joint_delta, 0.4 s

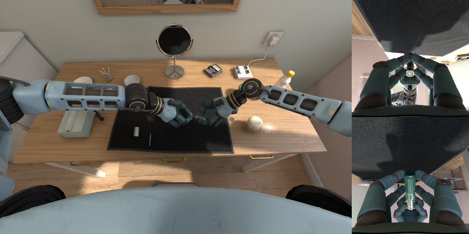R joints 63 57 -90 100 -62 52 12, 417 -114 81, -12 70 -71, -99 -17 1, 17, tips 20 -17 130, 19 16 131, -19 16 131, -19 -17 130. L joints 80 40 -107 114 -102 27 84, 405 -38 120, 11 -70 -70, 99 17 -1, 0, tips 19 8 127, 19 -5 126, -19 -16 130, -19 15 130. Torso joints 685. Base. Head 0 60. Camera 120 -1 618, 49 0 -87, 0 -100 0

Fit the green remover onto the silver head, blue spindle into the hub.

R500500500500500500500485t500521491i499465478m499466480r499536477 L500500500500500499500513t500507503i500491504m500503499r500498499 B500500500 E499500
